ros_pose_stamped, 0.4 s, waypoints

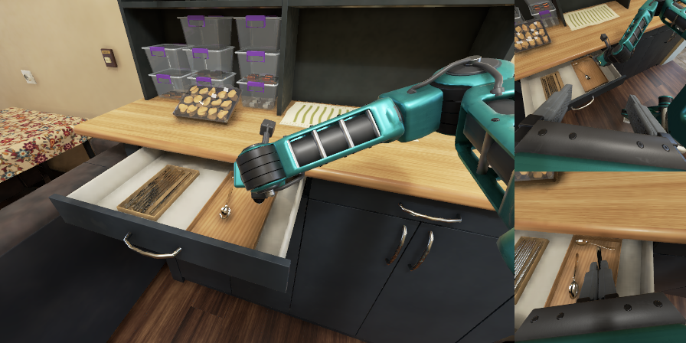R 512 -240 922, 68 -33 -65, -44 -90 0, 5. L 382 95 1194, 22 -75 -63, -97 -17 -14, 94. Camera 119 -40 1246, 74 -37 -57, -45 -89 0
right_pose: {position: {x: 0.5118, y: -0.2403, z: 0.9219}, orientation: {x: 0.885, y: -0.203, z: 0.408, w: 0.094}}
right_gripper: {position: 0.0052}
left_pose: {position: {x: 0.3824, y: 0.0955, z: 1.1943}, orientation: {x: 0.671, y: -0.603, z: 0.369, w: 0.225}}
left_gripper: {position: 0.0940}

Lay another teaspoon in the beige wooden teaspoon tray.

right_pose: {position: {x: 0.5415, y: -0.2271, z: 0.8717}, orientation: {x: 0.889, y: -0.196, z: 0.405, w: 0.089}}
right_gripper: {position: 0.0000}
left_pose: {position: {x: 0.3826, y: 0.0954, z: 1.1939}, orientation: {x: 0.671, y: -0.603, z: 0.369, w: 0.225}}
